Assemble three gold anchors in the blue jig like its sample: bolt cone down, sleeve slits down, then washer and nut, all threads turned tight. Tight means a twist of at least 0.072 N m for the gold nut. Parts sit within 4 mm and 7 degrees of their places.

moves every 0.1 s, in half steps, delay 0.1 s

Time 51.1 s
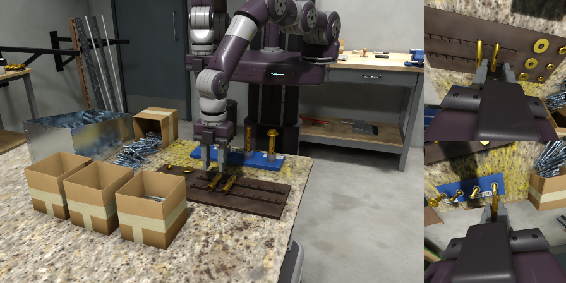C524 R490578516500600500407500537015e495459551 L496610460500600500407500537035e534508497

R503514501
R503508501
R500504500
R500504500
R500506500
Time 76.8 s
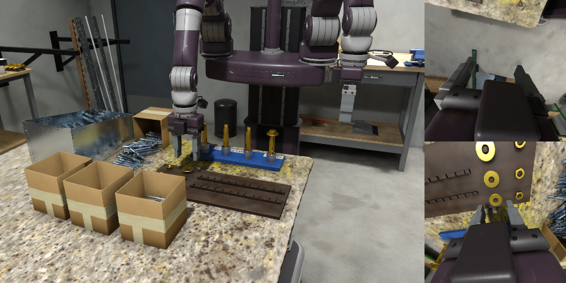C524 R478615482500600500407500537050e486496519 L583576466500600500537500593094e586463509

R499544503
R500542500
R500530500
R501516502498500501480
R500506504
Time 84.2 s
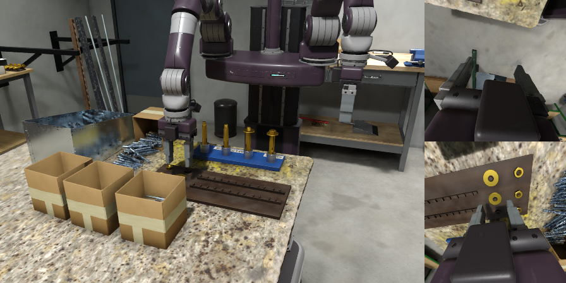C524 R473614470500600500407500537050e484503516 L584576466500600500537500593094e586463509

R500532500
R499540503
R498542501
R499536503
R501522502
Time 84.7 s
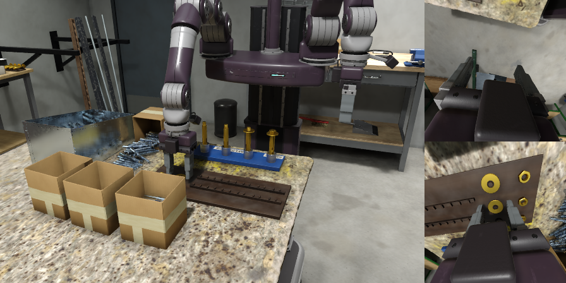C524 R473624470500600500407500537050e483510514 L583576466500600500537500593094e586463509

R501510502500500500479
R499502503
hold
hold
R501490502
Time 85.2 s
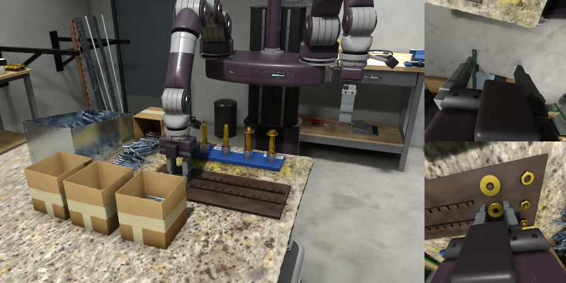C524 R473626470500600500407500537035e483513513 L584576466500600500537500593094e586463509

R501478502
R499452503498500501490
R500422506
R508400514
R519394527
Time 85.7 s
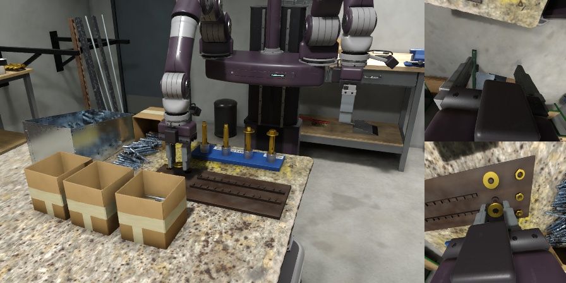C524 R473613470499600499407500537035e484504516 L583576466500600500537500593094e586463509

R538406547
R559432573
R577460592e542424541 Le500502500
R585482602
R586496604
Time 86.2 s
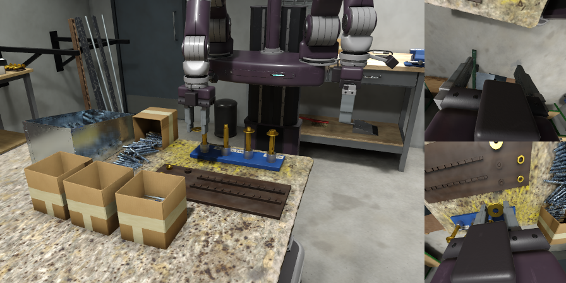C524 R488594487499600499407499537035e492480527 L584576466500600500537500593094e586464509

R584500602503500497500
R569504587
R548510563
R528512538
R513512516
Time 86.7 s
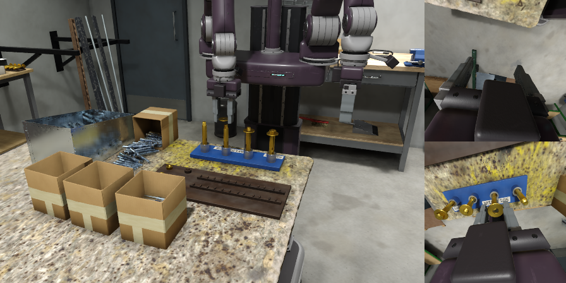C524 R506596509499600500407500537035e504472535 L584576466500600500537500593094e586464509

R504508505
R499504503
hold
R500498504
hold
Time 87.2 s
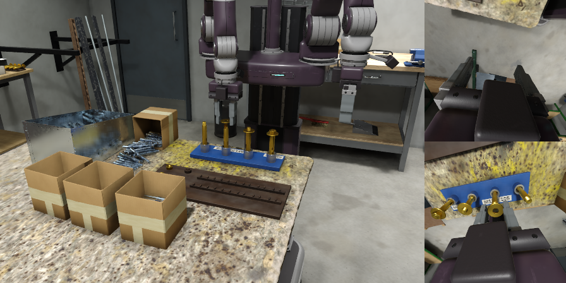C524 R507597509500600500407500537035e505474534 L584576466500600500537500593094e586464509

hold
hold
R500502500501500502500
R500506500
R498508501501500504500
R498506501
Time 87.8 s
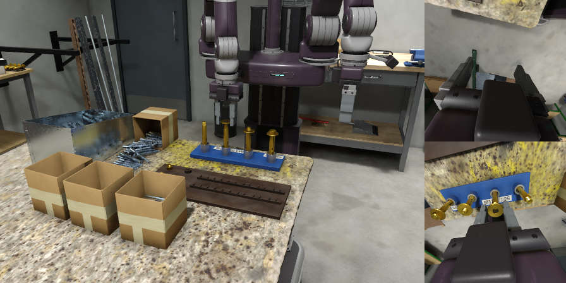C524 R507598509499600501407499537035e506474534 L584576466500600500537500593094e586464509

R498504501
R498506501
R498508501
R499510503
R499512503
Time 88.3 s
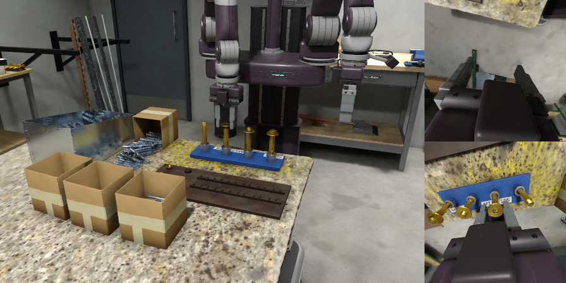C524 R507600509498600501407497537035e506476532 L584576466500600500537500593094e586464509

R501510502
R501506502
hold
hold
R497498503500500500515
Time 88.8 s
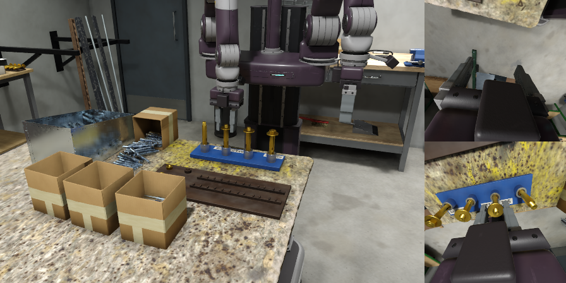C524 R507603509498600501407497537035e506478531 L584576466500600500537500593094e586464509

hold
hold
hold
hold
R501490504
R500478504
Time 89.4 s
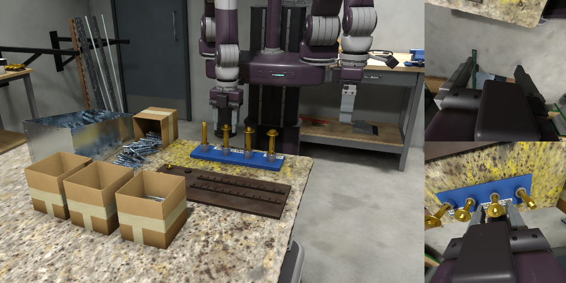C524 R507603509498600501407497537050e506478531 L584576466500600500537500593094e586464509

R499468503
R495462498
R483472483
R468486463
R448494434
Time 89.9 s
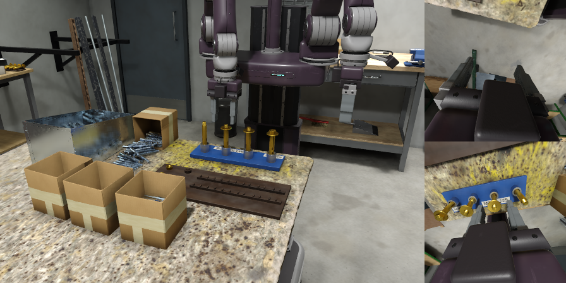C524 R505595506498600501407498537050e505473535 L584576466500600500537500593094e586464509

R430498411
R421500398497500499500
R417504393
R415522394
R415542394498500501500
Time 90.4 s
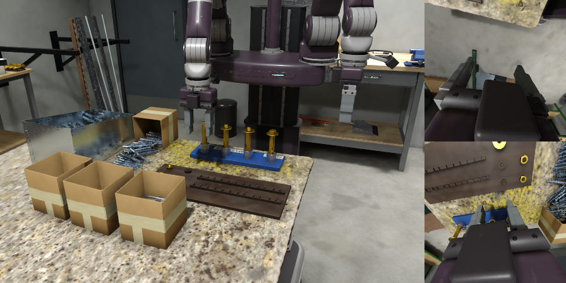C524 R485596479499600501407499537050e493482526 L583576466500600500537500593094e586464509

R426560407
R439570421496500500500
R460554449
R479536474
R492516490
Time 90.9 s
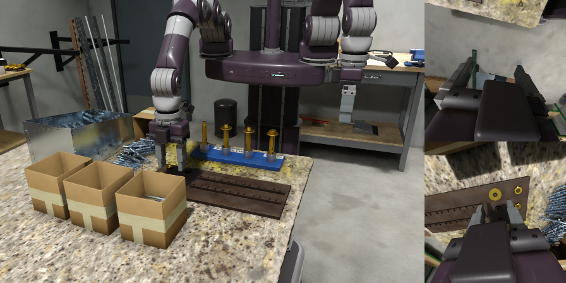C524 R469612459501600501407500537050e482510513 L583576466500600500537500593094e586463509

hold
hold
hold
hold
R501504502
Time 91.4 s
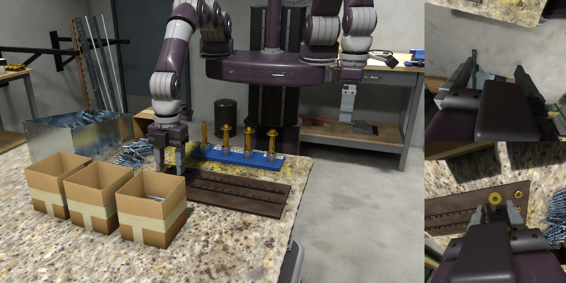C524 R468613458500600500407500537050e482513513 L584576466500600500537500593094e586463509

R500512500
R500526500
R499536503
R499542503
R499540503
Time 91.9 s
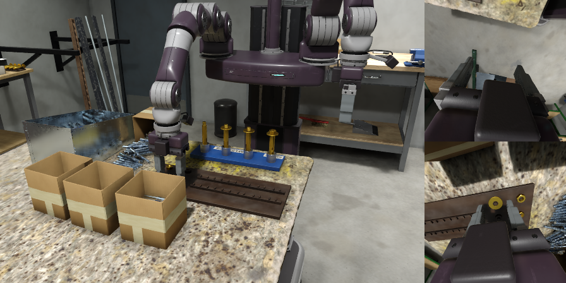C524 R468620458500600500407500537050e482518512 L584576466500600500537500593094e586463509

R501528502
R501516502498500501479
hold
R499500503500500500500
hold
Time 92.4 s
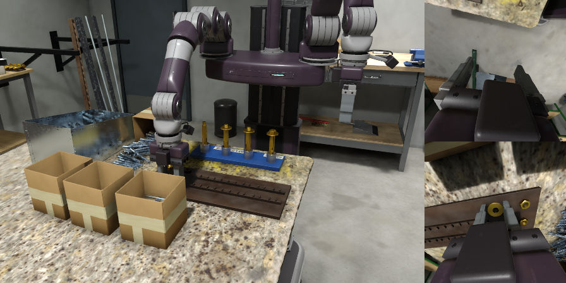C524 R469626458500600500407500537035e481524511 L584576466500600500537500593094e586463509

R499498503
R499484503500500500490
R501462504
R502426506
R503396512
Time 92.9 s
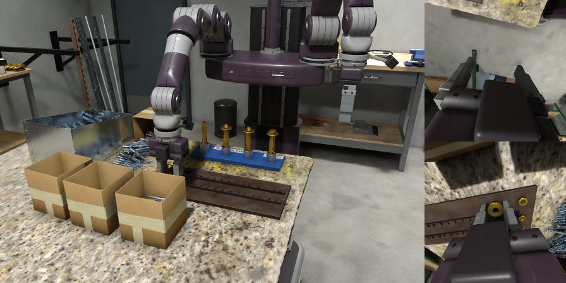C524 R469620458500600500407500537035e482520511 L583576466500600500537500593094e586463509

R511388532
R520396561
R534424596
R545458624
R548482638
